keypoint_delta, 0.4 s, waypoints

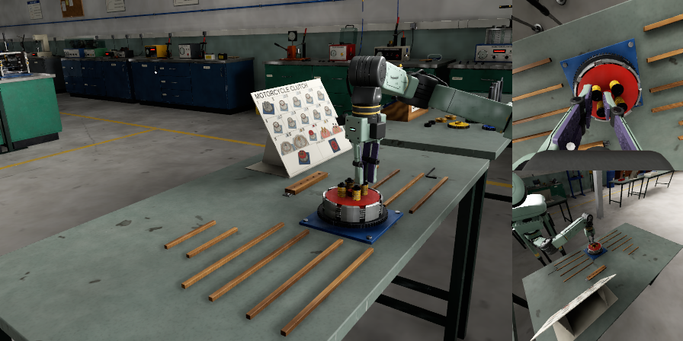R 244 352 994, 0 100 0, -82 0 -57, 18. Base. Camera 468, -1 31 95, 100 4 0

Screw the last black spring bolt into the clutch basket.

R502500500468501515531501483
